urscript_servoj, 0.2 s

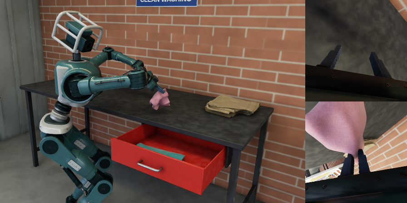R joints 102 25 -96 113 46 -73 -74, 533 -5 958, 78 20 -59, -1 95 31, 11. L joints 120 57 -121 114 -116 82 -53, 513 344 911, 47 40 -79, 86 -42 30, 70. Torso joints 271. Base. Camera 172 -1599 1377, 18 94 -29, 98 -18 3
servoj([1.7793, 0.4434, -1.6765, 1.9706, 0.8050, -1.2672, -1.2986]) # right
rq_move(229) # right
servoj([2.0907, 0.9901, -2.1133, 1.9830, -2.0226, 1.4351, -0.9270]) # left
rq_move(94) # left
set_torso([0.271])
set_base([0.000, 0.000, 0.0000])

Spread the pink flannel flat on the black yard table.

servoj([1.7523, 0.5083, -1.6794, 1.9828, 0.8038, -1.2067, -1.3202]) # right
rq_move(239) # right
set_base([0.000, 0.000, 0.0004])
